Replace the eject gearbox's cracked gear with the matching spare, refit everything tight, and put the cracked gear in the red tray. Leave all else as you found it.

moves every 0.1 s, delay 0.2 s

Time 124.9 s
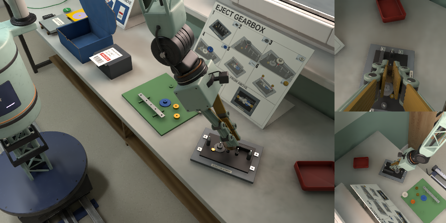C546 R548664384553582477460500409011e462484415

R515494496499509500500
R514496496499509500500
R513497496499509500500
R515498497499509500500
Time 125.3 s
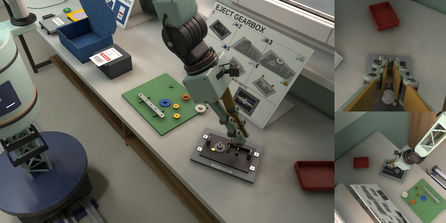C546 R554660382549582471449500414011e463484419

R516499496499509499500
R518500495499509499500
R521499493499508499500
R526499492499507500500
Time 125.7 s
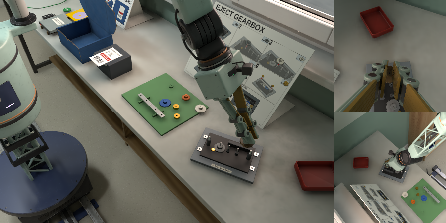C546 R560660381545582464438500422011e466488422

R533500490500506500500
R540500487
R545499484
R549498482499500498500
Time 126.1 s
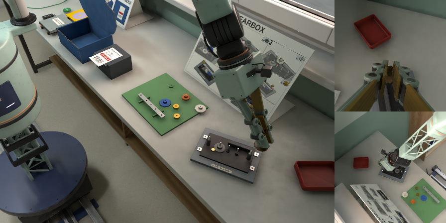C546 R573660377540583460430499429011e472496423

R550498482
R551499482499500497500
R550503481
R547508481
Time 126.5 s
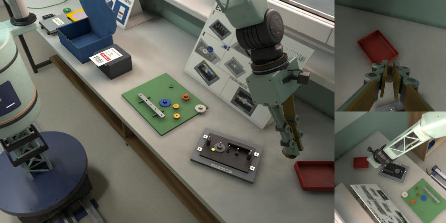C546 R593660370538583460429499429011e479509419

R536516485
R523522489
R512519493
R504513496
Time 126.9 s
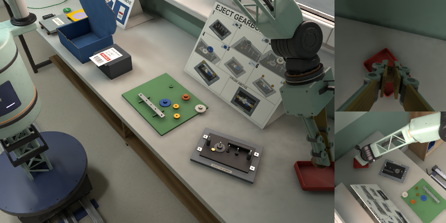C546 R610665365538584461429499429011e486526417

R500506498
R499504499
hold
R500501499
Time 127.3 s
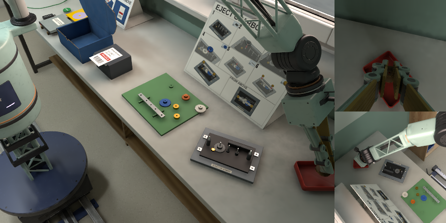C546 R612670363541582460430500429011e487529416

hold
hold
hold
R500504500
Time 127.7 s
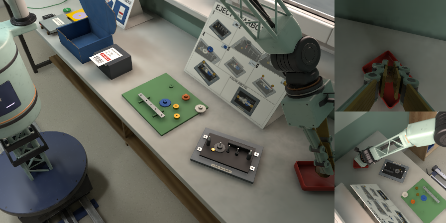C546 R612671363541582460430500429011e487529416

R500509500
R500512500
R500512500
R500510500
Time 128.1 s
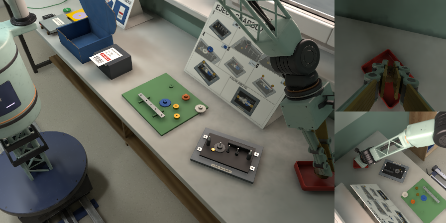C546 R612674363541582460429500429011e487531416

R500508500
R500506500
R500505500
R500503500
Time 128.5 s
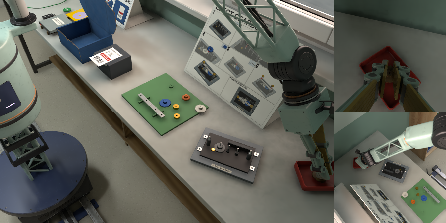C546 R612678363541582460430500429011e488534416

R500502500
hold
R500501500
hold
hold
